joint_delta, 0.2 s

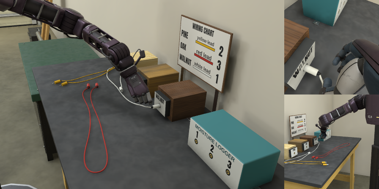R joints 56 38 123 81 -53 -44 26, 93 -691 81, 36 -29 -89, -86 -46 -20, 16, tips 14 19 90, 14 60 91, 6 36 62, -9 34 54, -18 32 49. Torso joints 775. Base. Camera -826 -738 586, 88 6 -46, 8 -100 2

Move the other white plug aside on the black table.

R511490489544519477469501t500500500i499500501m500500500r500500501l500500500
